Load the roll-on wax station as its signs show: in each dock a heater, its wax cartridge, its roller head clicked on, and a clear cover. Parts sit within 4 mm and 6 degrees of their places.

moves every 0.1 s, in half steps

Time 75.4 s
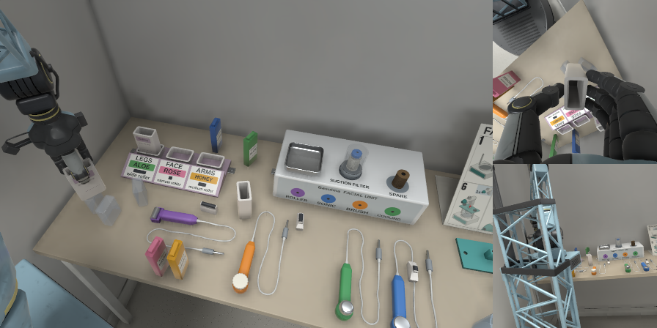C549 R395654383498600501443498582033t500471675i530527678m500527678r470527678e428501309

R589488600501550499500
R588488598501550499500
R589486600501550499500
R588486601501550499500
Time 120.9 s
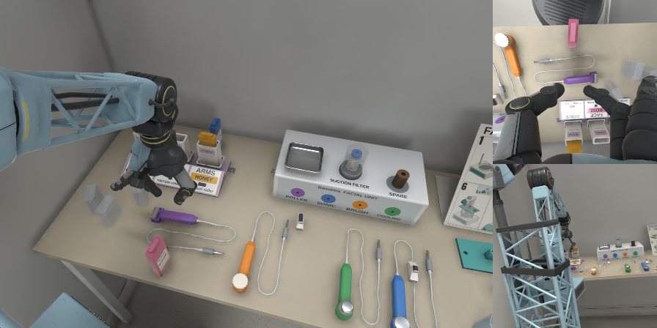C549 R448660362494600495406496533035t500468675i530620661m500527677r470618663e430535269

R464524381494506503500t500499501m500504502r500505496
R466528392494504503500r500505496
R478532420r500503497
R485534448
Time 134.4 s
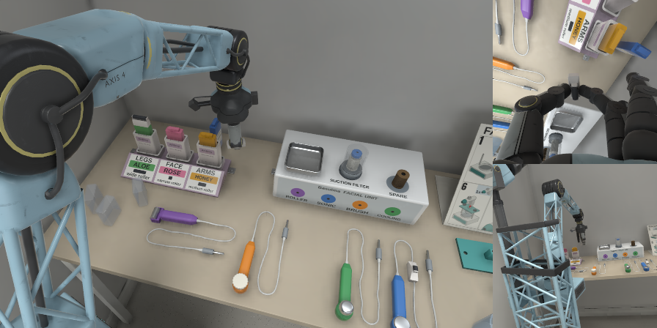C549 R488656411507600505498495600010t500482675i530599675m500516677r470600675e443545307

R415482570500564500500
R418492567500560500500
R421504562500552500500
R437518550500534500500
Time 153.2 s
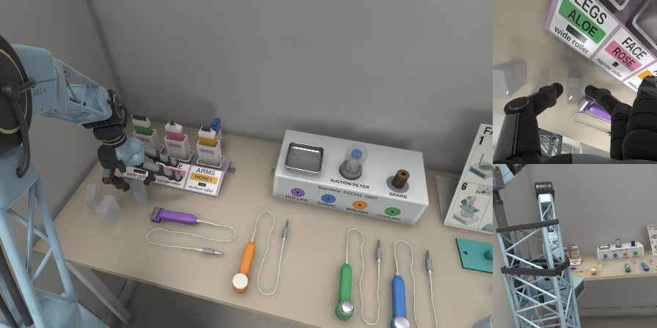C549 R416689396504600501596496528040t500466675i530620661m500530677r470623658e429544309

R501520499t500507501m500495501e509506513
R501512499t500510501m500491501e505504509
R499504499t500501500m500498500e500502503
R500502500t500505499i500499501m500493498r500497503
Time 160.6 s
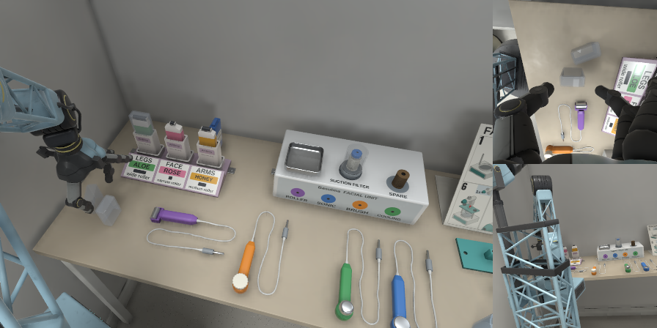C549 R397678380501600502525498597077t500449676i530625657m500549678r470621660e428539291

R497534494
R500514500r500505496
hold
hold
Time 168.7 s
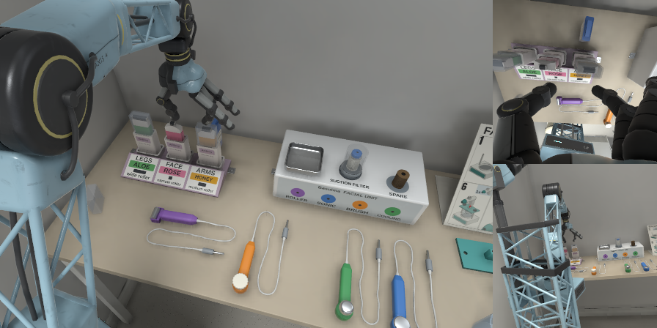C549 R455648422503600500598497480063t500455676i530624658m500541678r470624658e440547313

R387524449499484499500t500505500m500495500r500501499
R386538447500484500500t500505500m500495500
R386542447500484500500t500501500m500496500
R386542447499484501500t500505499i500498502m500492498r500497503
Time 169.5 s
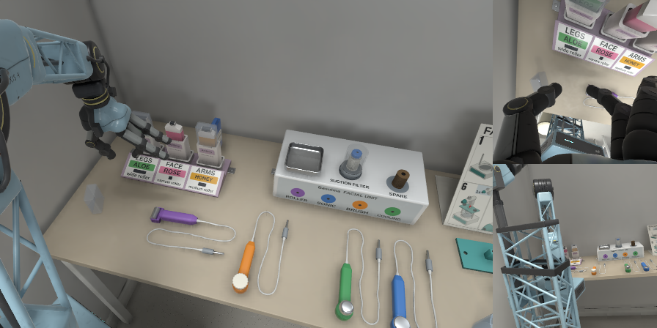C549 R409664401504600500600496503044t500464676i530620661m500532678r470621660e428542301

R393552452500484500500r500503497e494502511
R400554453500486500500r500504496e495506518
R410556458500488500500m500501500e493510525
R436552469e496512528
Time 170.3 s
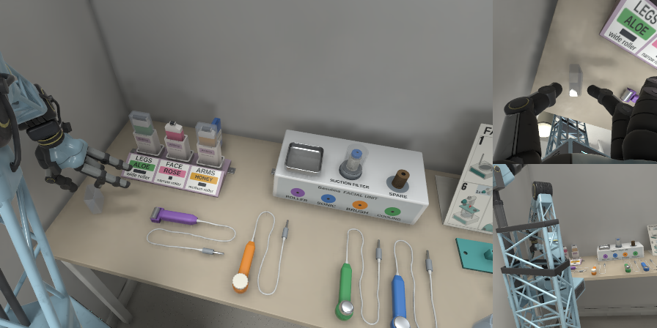C549 R382681390505600501599495514046t500464676i530623659m500534678r470621660e425544308

hold
R503508500
R506518500t500502500i500502498m500498500r500503497
R506530500t500504499i500501499m500495499r500502498
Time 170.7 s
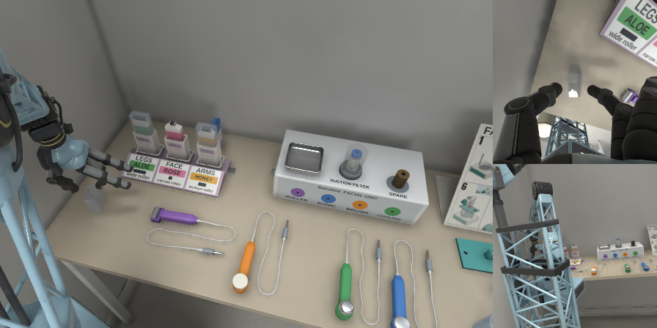C549 R383683390505600501599495514046t500464676i530623659m500534678r470621660e426544309

R503534500t500502500i500502498m500499500r500503497e509510527
R500534500m500499500e510512526
R500530500t500504499i500502498m500495499r500503497e506510521
R499520499t500502500i500503497m500499500r500504496e501506513
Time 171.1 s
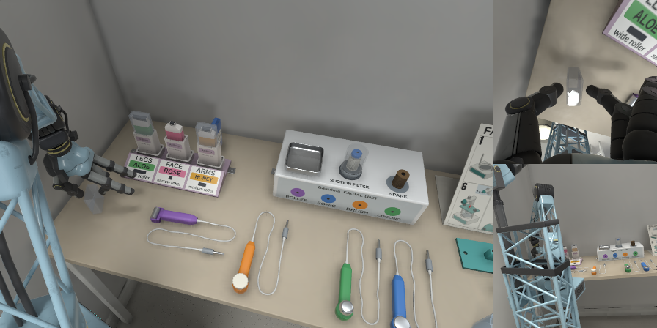C549 R383690390505600501599495514041t500467676i530622660m500531678r470620661e427547314

R500510500t500505500m500496500e498502507
R503506500t500507500m500495501
Rt500505500m500491500
Rt500505500m500495500
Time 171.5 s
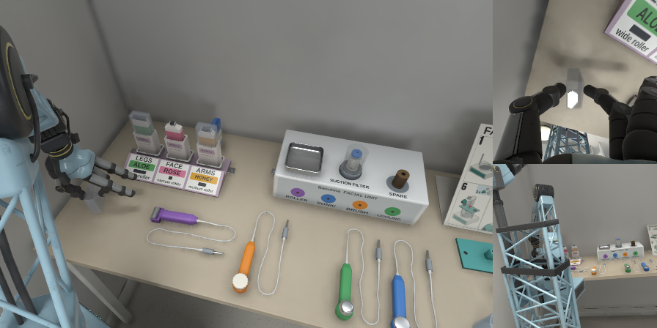C549 R384692390505600501599495514029t500473676i530621660m500525678r470620661e427547315

Rt500505500m500495500
Rt500503499i500503497m500497499
Rt500505498i500500499m500491497r500502498
R500496500t500508497i500496503m500486495r500497502
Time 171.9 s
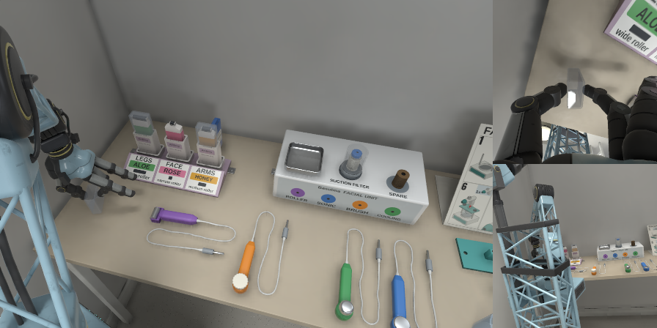C549 R384692390505600501599495514026t500474676i530620661m500523678r470619662e427547315

R500478500i500493505r500494505
R503454503t500509497i500494504m500486495r500494504
R514424512i500496503r500496503
R529402522500496500500r500497502
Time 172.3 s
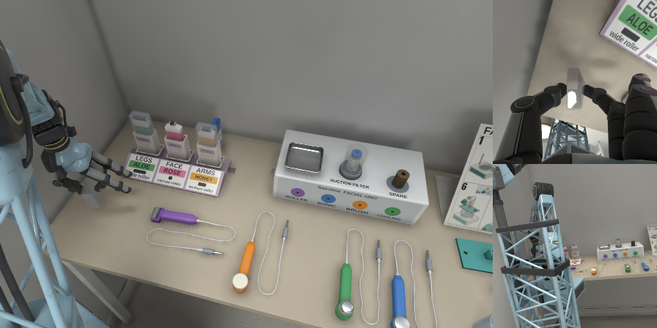C549 R384683391505600501599495514024t500475676i530607671m500522678r470611668e427545310

R549396536499482501500i500501499m500487496r500495503
R563402548499464501500r500497502
R577414560500450500500r500497502
R581422564500444500500r500496502
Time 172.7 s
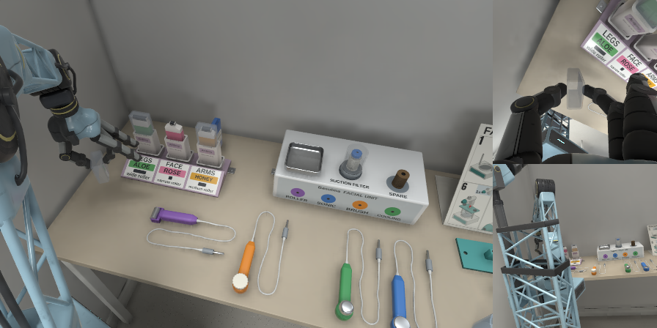C549 R396663400504600502594496535024t500475675i530604673m500522678r470607671e431542302

R588430569499442499500r500498501
R592438570499440499500r500498501
R593444572500438500500i500505497r500497501
R593446572500436500500e548516529
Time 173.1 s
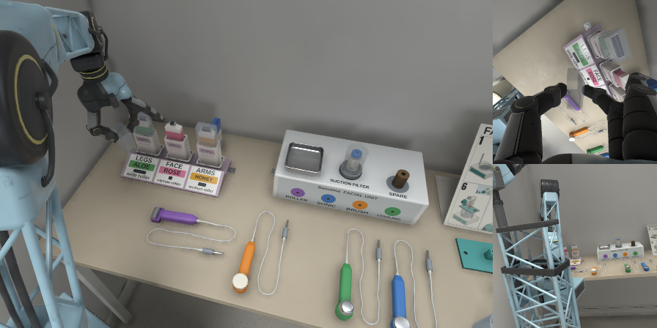C549 R415649414503600503571496571024t500475675i530603673m500522678r470604673e439543305

R593452572501436499500r500496502e552520536
R592460570501438499500r500495502
R588474566500448500500
R577488560500458500500
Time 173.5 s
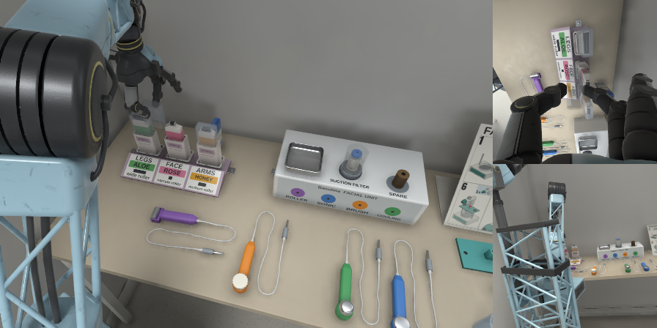C549 R433641428501600504535496594024t500475675i530608671m500522678r470597675e449548313

R555512542500476500500r500497501
R532526523
R512522508501500499500
hold
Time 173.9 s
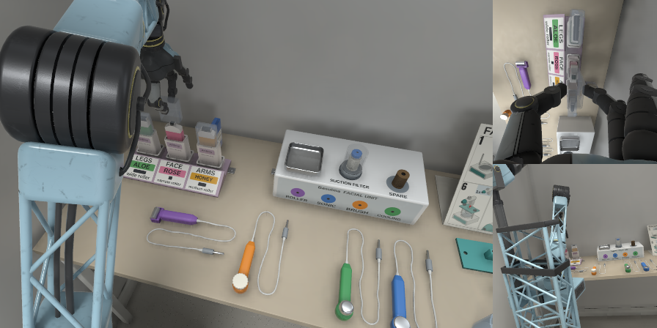C549 R442644434501600504524496597024t500475675i530608670m500522678r470595676e454552319

hold
R500500500
hold
hold
R500500500
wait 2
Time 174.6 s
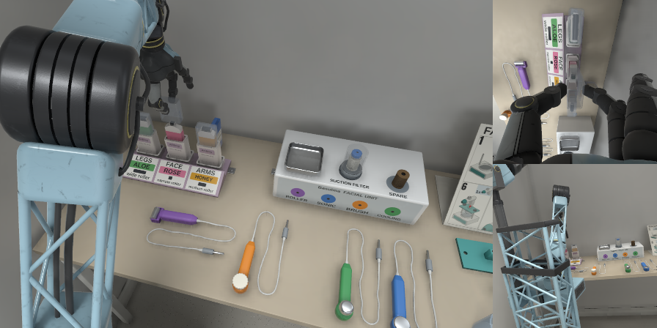C549 R442644434501600505525495597024t500475675i530608670m500522678r470595676e454552319

R497504500504500499500
R497508500507502499500
R497508497507502499500
R499508499506502497500
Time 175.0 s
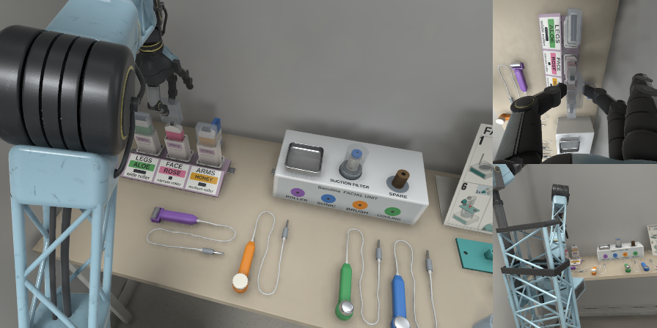C549 R441646434502600508526491596024t500475675i530608670m500522678r470595676e453551317

R497514500
R497520500
R500528500
R501532499
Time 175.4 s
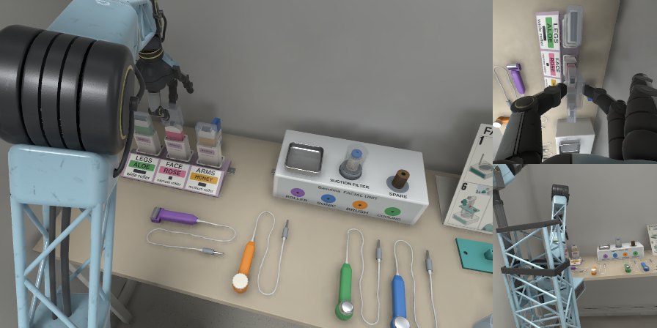C549 R441651434503600509526490596024t500475675i530608670m500522678r470595676e453551317

R500538500
R500540500
R500540500
R501536499
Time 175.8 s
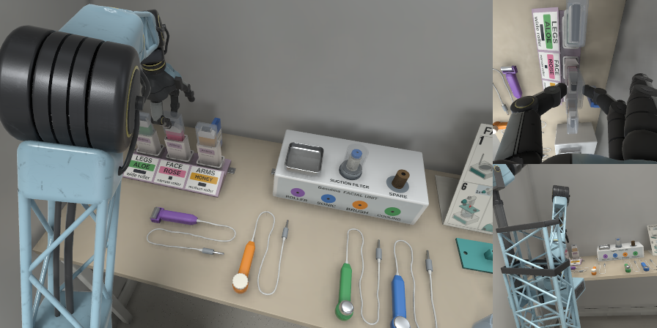C549 R441659434503600509526490596024t500475675i530608670m500522678r470595676e454552319

R501530499
R499524499
R499516499
R500510500
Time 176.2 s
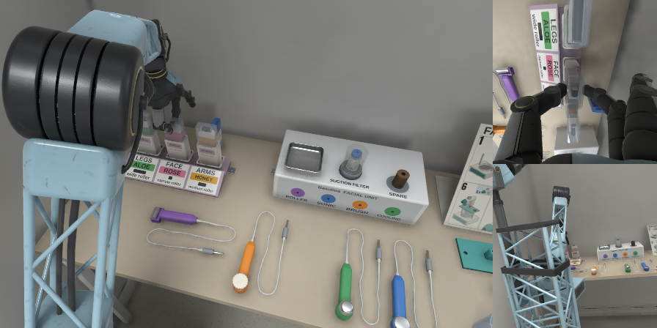C549 R441663434503600509526490596024t500475675i530608670m500522678r470595676e454553321

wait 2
R500500500t500504499m500493498
Rt500499500m500499500
Rm500501500
Rt500499500
Rt500499500m500501500
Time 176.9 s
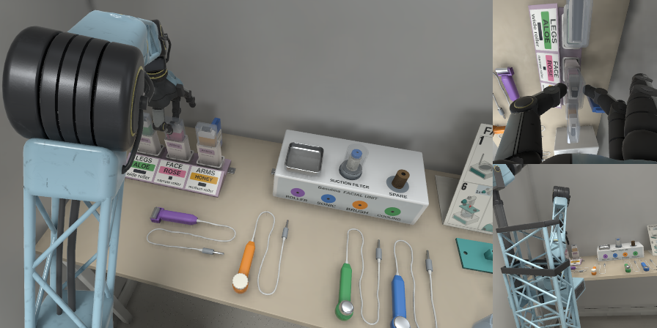C549 R441663434503600509526490596028t500473675i530608670m500525678r470595676e454553321

Rt500498500
Rt500494500i500501499m500505500r500502499
Rt500494500i500508494m500506499r500515492
R500498500t500496500i500511492r500520489
R499498499i500511492m500502500r500517490
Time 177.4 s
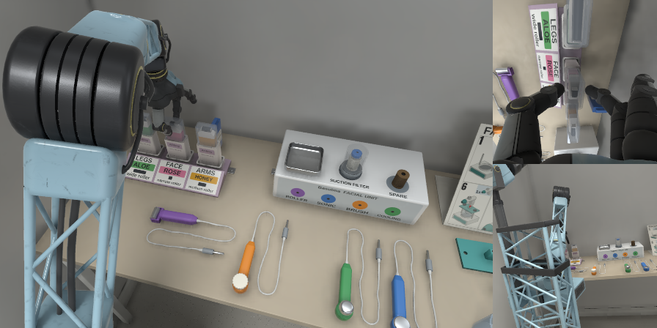C549 R441663434503600509526490596039t500468676i530613667m500530678r470610668e454553321

Ri500507495r500514490
Ri500505496r500512491
Ri500505495
Ri500506495r500505496
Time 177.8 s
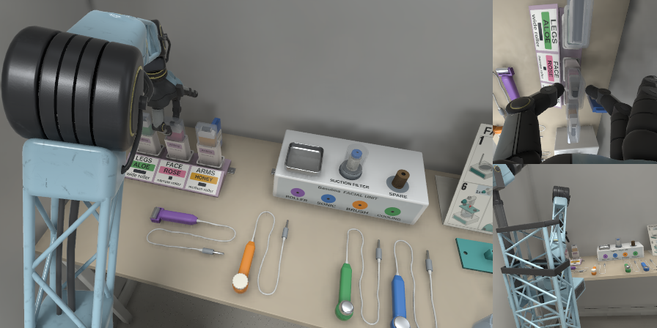C549 R441663434503600509526490596039t500468676i530619662m500530678r470624658e454553321

R500486500t500496500i500505496m500504500
R500464497t500492500m500507500e502494487
R498438483t500490500i500504496m500510500r500502498
R496422460
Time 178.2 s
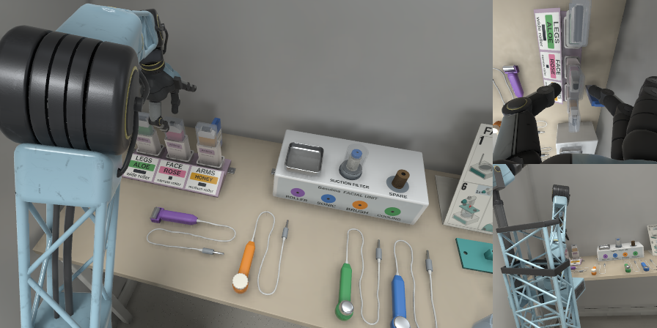C549 R441655432503600509526490596053t500461676i530622660m500538678r470623659e454551318

R493426430
R490444403i500505496
R490466389
R488480383i500503497
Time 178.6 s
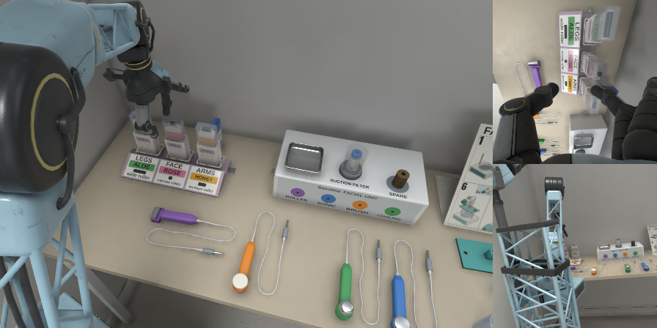C549 R438644412503599510526489596059t500458675i530625657m500540678r470623659e446542298

R489490393
R491494416
R495496445
R498500474
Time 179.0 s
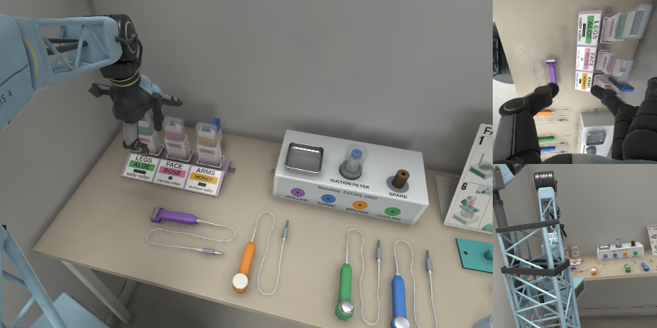C549 R436643397503599510526489596059t500458675i530625657m500540678r470623659e435537281

hold
hold
hold
hold
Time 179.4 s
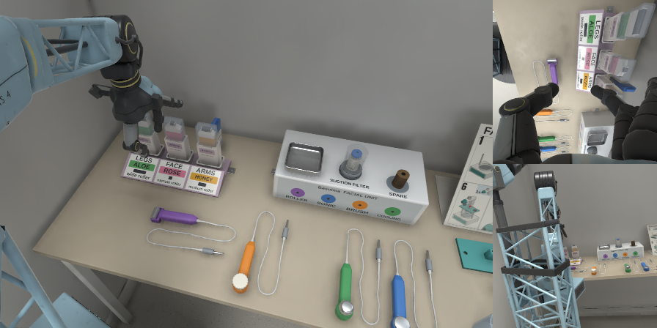C549 R437643397503600509526490596059t500458675i530625657m500540678r470623659e435537281

hold
hold
hold
hold
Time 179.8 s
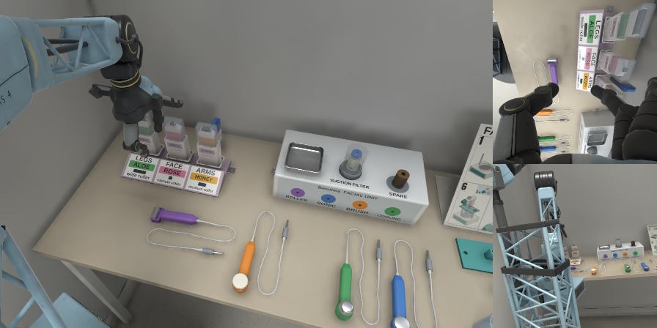C549 R437643397503600509526490596059t500458675i530625657m500540678r470623659e435537281

hold
hold
hold
hold
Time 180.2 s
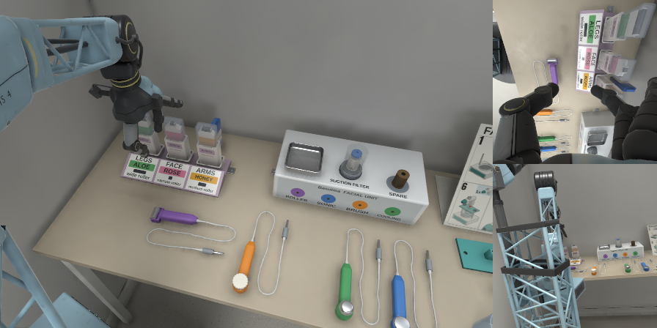C549 R437643397503600509526490596059t500458675i530625657m500540678r470623659e435537281

done
